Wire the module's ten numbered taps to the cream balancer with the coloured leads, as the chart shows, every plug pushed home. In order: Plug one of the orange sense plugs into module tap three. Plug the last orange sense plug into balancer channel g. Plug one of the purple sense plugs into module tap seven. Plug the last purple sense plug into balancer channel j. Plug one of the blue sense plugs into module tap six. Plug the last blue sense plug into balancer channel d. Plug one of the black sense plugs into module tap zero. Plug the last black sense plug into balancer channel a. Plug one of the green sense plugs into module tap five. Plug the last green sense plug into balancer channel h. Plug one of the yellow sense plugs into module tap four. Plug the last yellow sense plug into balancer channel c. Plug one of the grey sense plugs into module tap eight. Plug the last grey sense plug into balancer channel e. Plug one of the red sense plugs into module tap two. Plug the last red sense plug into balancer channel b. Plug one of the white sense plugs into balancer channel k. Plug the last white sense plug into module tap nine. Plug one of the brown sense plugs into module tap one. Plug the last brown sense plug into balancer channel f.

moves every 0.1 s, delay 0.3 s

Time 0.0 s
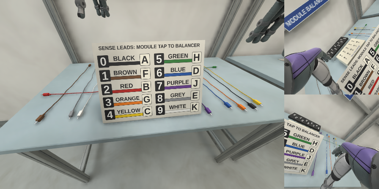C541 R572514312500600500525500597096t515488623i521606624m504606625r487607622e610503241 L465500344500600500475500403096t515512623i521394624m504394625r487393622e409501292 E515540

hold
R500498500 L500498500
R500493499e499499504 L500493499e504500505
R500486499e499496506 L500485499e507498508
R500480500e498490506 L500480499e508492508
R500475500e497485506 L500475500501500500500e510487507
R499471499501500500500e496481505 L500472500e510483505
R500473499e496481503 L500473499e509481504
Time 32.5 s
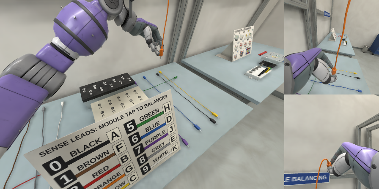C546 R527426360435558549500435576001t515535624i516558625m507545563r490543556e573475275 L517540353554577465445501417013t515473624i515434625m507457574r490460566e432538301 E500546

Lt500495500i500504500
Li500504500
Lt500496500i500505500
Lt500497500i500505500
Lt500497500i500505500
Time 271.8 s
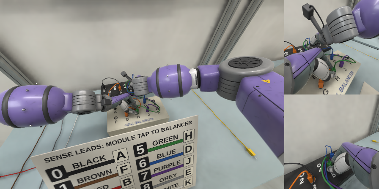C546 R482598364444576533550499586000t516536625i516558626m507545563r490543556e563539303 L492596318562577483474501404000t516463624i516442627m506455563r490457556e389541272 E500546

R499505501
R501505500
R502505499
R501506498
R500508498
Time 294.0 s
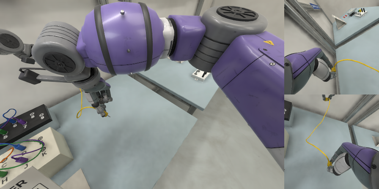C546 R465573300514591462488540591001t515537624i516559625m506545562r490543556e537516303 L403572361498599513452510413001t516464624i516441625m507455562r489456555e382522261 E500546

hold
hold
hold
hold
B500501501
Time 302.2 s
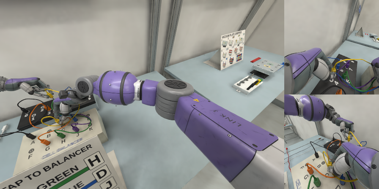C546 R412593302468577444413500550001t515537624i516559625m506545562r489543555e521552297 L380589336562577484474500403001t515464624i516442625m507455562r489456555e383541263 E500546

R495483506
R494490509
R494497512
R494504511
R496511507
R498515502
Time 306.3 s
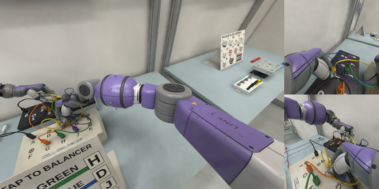C546 R412596302467577445413499550000t515538624i516559625m507545563r490543556e520554296 L380598336562577484475501403000t516463624i516442625m507455562r489456556e385547266 E500546

R501510499 L499510498
R501512500 L500512499
R501514500 L499514499
hold
hold
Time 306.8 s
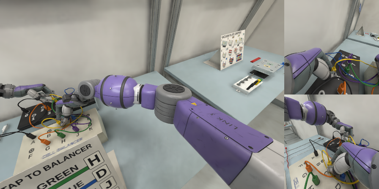C546 R412597302467576445413499550000t516538624i516559625m507545563r490543556e520555296 L380599336563576484475501403000t518464624i516442625m507455562r489456556e386548267 E500546

hold
R499504500 L499505500
R499500500t501527488i505473488 L499500501t500480492i503519492
R499500500t501519492i504480492m500500502r500499502 L499499501t500493498i501507498
Rt500504498i501494498m500497505r500499505 Lt501500500i500499500
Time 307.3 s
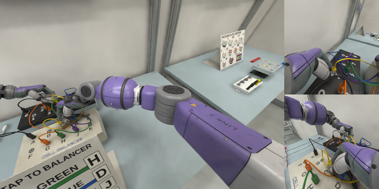C546 R412598302467576445413499550000t517538624i516559625m507545563r490543556e520556296 L379600337563576485475501403000t518464624i516442624m507455562r489456556e387549269 E500546

Rt499493500i499504500m500499507r500498509 Lt501501500i500499500
Rt499491500i498506500m500498508r500498507 Li500498500
Rt499492500i498506500m500500505r500499505 Lt500501500i500498500
R500500500t499493500m500499503 Lt500503499i500497499
Ri500501500m500501502
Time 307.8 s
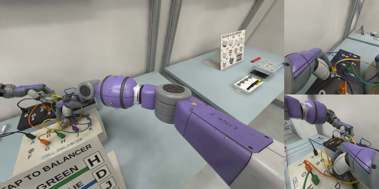C546 R412597302468577445413500550003t516534624i516561625m507543569r490541563e520555296 L380599336562577484474500403004t518466625i516440625m507455562r489456556e387548268 E500546

Ri500499500 Lt499504500i499499500m500500502r500501501
Rt499498501i500499500 Lt498503500i499499501m500501506r500501505
Rt499497501i500501500 Lt498503501i500497501
R501495502t499498501 L500496500t498502500m500503505r500501505
R503488505 L500491499i500498500m499500505r501501504
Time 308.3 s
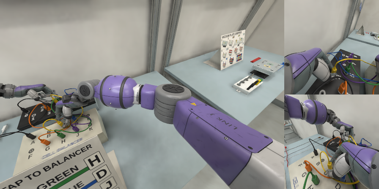C546 R412597302468577445413500550013t515527624i515565625m507543574r490540566e520555296 L380599336562577484474500403008t518469624i516437624m507455562r489457556e387548268 E500546

R505478508 L500483499m499500505r501502504
R506470510t500501500 L500475498r500501503
R506460510 L503466497m500500502r500501502
R507454509i500502500 L507460495m500500502
R513454508500502500500e516470510 L509457496502501502500
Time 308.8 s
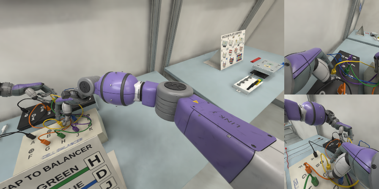C546 R414591304468577445413500550016t514524625i515566625m507544574r490540566e522551298 L380594336562577484474500403012t516472624i515433625m506457572r490459565e384544264 E500546

R522458508499506500500 L509458499504502504500
R535465508499511500500 L509463503507505507500
R546473507500514500500 L508470507509507510500m500499500
R551477507500515500500 L507472510511508511500
R552477507499515500500 L506472510512508512500
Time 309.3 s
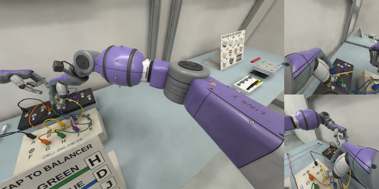C546 R419570309466577446415500553015t514525625i515568625m507544574r490540566e529539302 L383575335559579485473502404012t516472624i515433625m506457574r490460566e379537255 E500546

R552477506499515500500 L506472510511508512500
R552478506499515500500 L506472509511508512500
R552478507500516499500 L507473510511508512500
R553477507500516499500e549479482 L507473510512508512500
R551477506499515500500e546481479 L507474509511507511500
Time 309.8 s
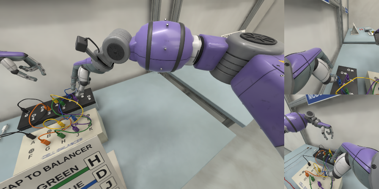C546 R444557313452577457433499574015t514525625i515568625m507544574r490540566e558525304 L385560340541591494459512410013t516472624i515433625m506456574r490460566e378533254 E500546

R552478507499516500500 L507473509512508512500
R551478507500516499500 L507473509511508512500
R548478507500515499500 L506474509511507511500e502489505
R539483506499512499500 L505480507509506509500
R526489503499507500500 L503487504506504506500
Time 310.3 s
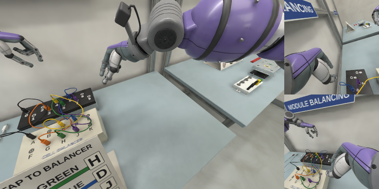C546 R473544317441576474459500591015t514525625i515568625m507544574r490540566e588514291 L388545346518598511442520421013t516472624i515433625m506456574r490460566e380528257 E500546

R513494502500504500500 L501494503503502503500
hold
R500501501500500499500
hold
R500500500
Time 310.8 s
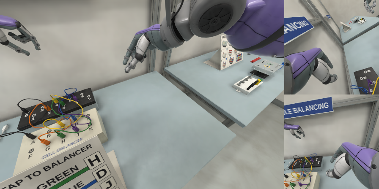C546 R488537319437576483474500597015t514525625i515568625m507544574r490540566e597513284 L390537349508597521434521428013t516472624i515433625m506456574r490460566e380526258 E500546

hold
B499502501
B498506503
B496510506
B495515508
B493519510
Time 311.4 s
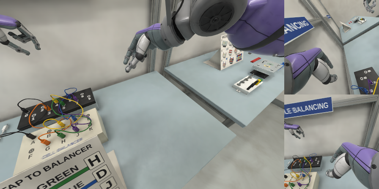C546 R488537319438577483474500597015t514525625i515568625m507544574r490540566e596512284 L390537349508597521434521428013t516472624i515433625m506456574r490460566e379526258 E500546

B492523512
B491526514
B489530516
B488533517
B487535518
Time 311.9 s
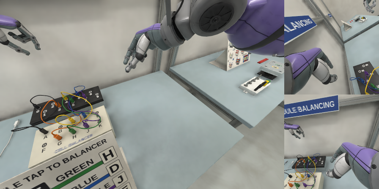C546 R488537319438577483474500597015t514525625i515568625m507544574r490540566e595513284 L390537349508597521434521428013t516472624i515433625m506456574r490460566e378526257 E500546

B486537520
B486538521
B486539521
B486539521
B485540521
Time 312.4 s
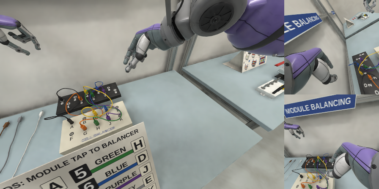C546 R488537319438577483474500597015t514525625i515568625m507544574r490540566e597513284 L390537349508597521434521428013t516472624i515433625m506456574r490460566e380526258 E500546

B485538521
B486538520
B486537520
B487535519
B488532517
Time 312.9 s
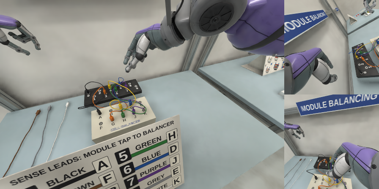C546 R488537319438577483474500597015t514525625i515568625m507544574r490540566e597512284 L390538349508597521434521428013t516472624i515433625m506456574r490460566e381526258 E500546

B489529516
B490527514
B492523512
B493520510
B495515508
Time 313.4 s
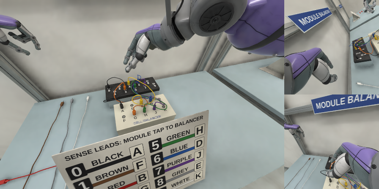C546 R488537319438577483474500597015t514525625i515568625m507544574r490540566e597512284 L390537349508597521434521428013t516472624i515433625m506456574r490460566e380526258 E500546

B496511506
B498506504
hold
hold
hold
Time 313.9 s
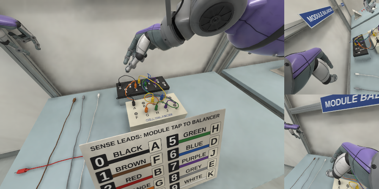C546 R488537319438577484474500597015t514525625i515568625m507544574r490540566e597512284 L390537349508597521434521428013t516472624i515433625m506456574r490460566e380526258 E500546

hold
hold
hold
hold
R508500501500502500500 L502507502502502502500
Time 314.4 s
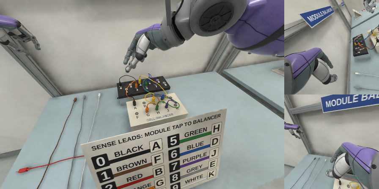C546 R488537319438577483474500597015t514525625i515568625m507544574r490540566e597513284 L390537349508597521434521428013t516472624i515433625m506456574r490460566e380526258 E500546

R517499502500505500500 L503516504505504505500
R529499504500509500500 L505528506508506508500
R538499505500512500500 L506538508510508510500
R543499506500514500500 L507543509512509511500
R544498506500514500500 L508543509512509512500
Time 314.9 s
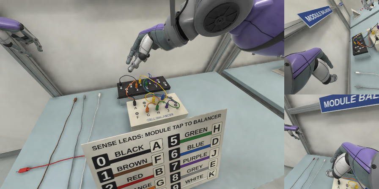C546 R491537320437577485477500597015t514525625i515568625m507544574r490540566e599513282 L390540350505597524431521431013t516472624i515433625m506456574r490460566e380527257 E500546

R545498506500514500500e523504469 L508545509513510513500
R545498506500513500500e522503469 L507545509513510513500
R545499506500514499500 L507545510513510512500
R544499506500514499500 L507544510512509512500
R543499506500514500500 L507545510512509512500
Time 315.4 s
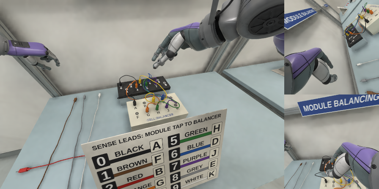C546 R512537323435576501501500600015t514525625i515568625m507544574r490540566e612516269 L393561355491590543417518446013t516472624i515433625m506456574r490460566e377534252 E500546

R544499507499514500500 L507546510512510512500e503512503
R543499507499513500500 L507545509512510511500
R544498507500514499500 L505546509511509511500
R544500506500514499500 L504550506508506508500
R542498506500513500500 L502549503505503505500
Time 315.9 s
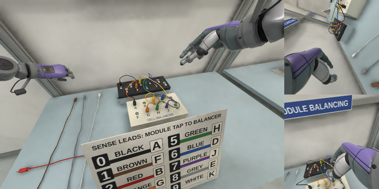C546 R535536327437576516525500597015t514525625i515568625m507544574r490540566e620520254 L396584361482575563407508465013t516472624i515433625m506456574r490460566e378541252 E500546

R532499505500510500500 L501540501
R522499503500507500500 L500528500
R511500502500504500500 L500514500
L500505500
R500500500
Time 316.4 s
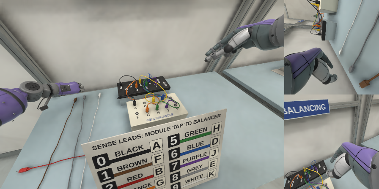C546 R557535331443576530546500589015t514525625i515568625m507544574r490540566e624524244 L398608364480565574403500474013t516472624i515433625m506456574r490460566e382553255 E500546

hold
L500501500
L500506500
L499514500500499500500
L499523500500498500500e505511503
L499528501500498500500e507514504
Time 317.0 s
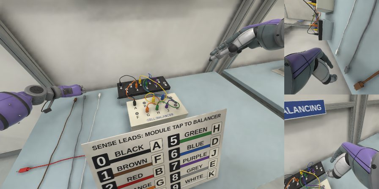C546 R560535332444576532550500587015t514525625i515568625m507544574r490540566e624524243 L398612364480565574403500474013t516472624i515433625m506456574r490460566e383555255 E500546

L499524501e507513504
L500516500
L500509500
L500507499500499500500
hold
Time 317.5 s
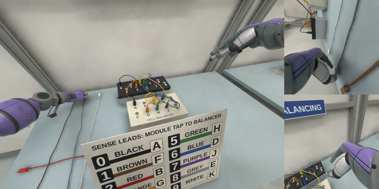C546 R560535331444576532549500587015t514525625i515568625m507544574r490540566e624524243 L398623364479565573404500472013t516472624i515433625m506456574r490460566e386561257 E500546

L500501500
hold
Lt500496500i500504500
hold
Li500504500
Lt500497500i500504500
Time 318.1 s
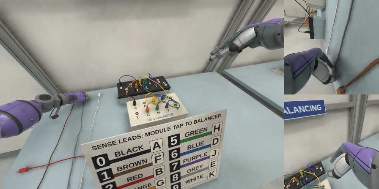C546 R560535331444576532549500587015t514525625i515568625m507544574r490540566e624524243 L398625364478565573404500471012t515472624i515434625m506456574r490460566e387562257 E500546

Lt500497500i500504500
Lt500497500i500504500
Lt500497500i501505500
Lt500501500i500501500
Lt501496499i501505498m500500499
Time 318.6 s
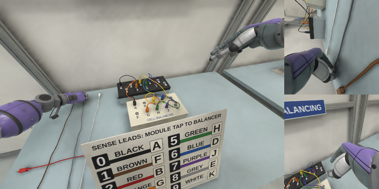C546 R560535331444576532549500587015t514525625i515568625m507544574r490540566e624524243 L398625364478565573404500471004t515467624i516440626m506456574r490460566e387562257 E500546

Lt501490497i502510496m500500497r500500497
Lt501485495i502513495
Lm500500497r500500497
Lm500500497r500500497
Lt501491498i501508498m500500497
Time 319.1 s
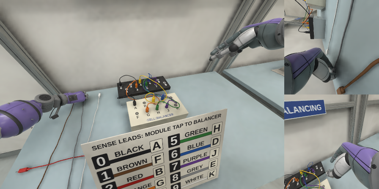C546 R560535331444576532549500587015t514525625i515568625m507544574r490540566e624524243 L398625364478565573404500471002t515466624i516443625m506456572r490460564e387562257 E500546

Lt501495499i501504499m500500497r500500497
Lm500500497r500499497
Li501505498m500500497
Lt501491497i501509497r500499499
Lt502487496i502513496m500500498r500499499
Lm500499498r500499498
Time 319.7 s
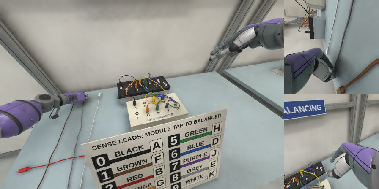C546 R560535331444576532549500587015t514525625i515568625m507544574r490540566e624524243 L398625364478565573404500471002t515466624i516442625m506456567r490459559e387562257 E500546

Lt501487495i502513495m500499498
Li502513495r500499499
Lm500500499
hold
R498500500 L500497500
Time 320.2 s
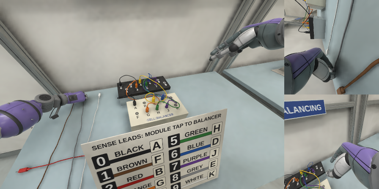C546 R560535331444576532549500587015t514525625i515568625m507544574r490540566e624524243 L398625364478565573404500471002t515465624i516443625m507455564r490458556e387562257 E500546

R496500500500499500500 L500491500
R492500501500498500500 L500480500
R488500501500497500500 L501471500500500499500
R485500501500497500500 L505465498499499495500
R483501501500497500500 L511462496497497490500
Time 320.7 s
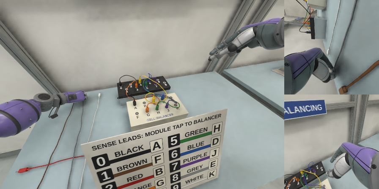C546 R559535331444576531549500587015t514525625i515568625m507544574r490540566e624524243 L398622364478565573404500471002t515465624i516443625m507455563r490457556e386561257 E500546

R483501501500497500500e497494511 L516461493495496486500
R484501501500496500500e497493510 L520461493495495483500t502485496i502514495r500500499
R484500502500496500500e497494510 L521461492495495482500t502486496i502513495
R484501502500496500500e497496511 L521464492494495482500t503483495i503516494
R484500501500496500500 L520461492494495482500t503480493i504519492
